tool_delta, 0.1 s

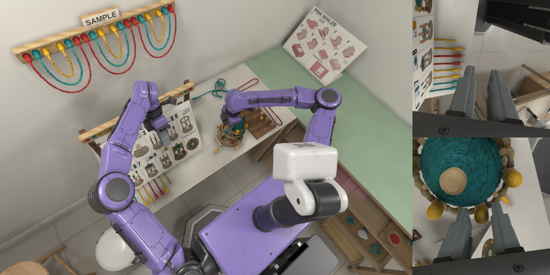R 186 925 530, 0 100 0, 37 0 -93, 27. L -88 783 367, 28 87 -41, 50 -50 -71, 19. Base. Camera 1096, 8 89 44, 100 -9 0

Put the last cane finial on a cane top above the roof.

R507499465500500504500 L500500500 B500500500
